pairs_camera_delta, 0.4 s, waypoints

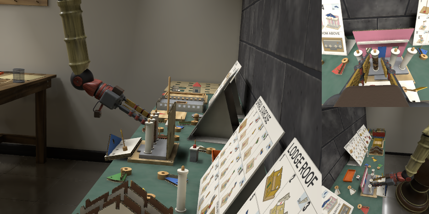R -49 50 1498, 84 54 -1, -13 18 -97, 36. Camera 441, 4 -98 -19

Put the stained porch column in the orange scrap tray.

position x=+15 y=+10 z=+0 rotation rx=+0.5 ry=+0.3 rz=-0.1
